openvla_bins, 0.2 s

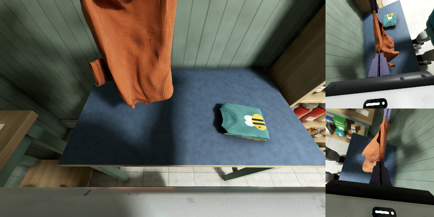R 31 -225 219, -57 29 77, 0 -93 36, 3. L -179 -229 218, 57 30 76, -1 93 -36, 3. Base. Head 0 54. Camera 480, 0 -58 -82

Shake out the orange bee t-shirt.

128 179 124 128 128 128 2 127 179 124 128 128 128 0 128 128 128 128 128
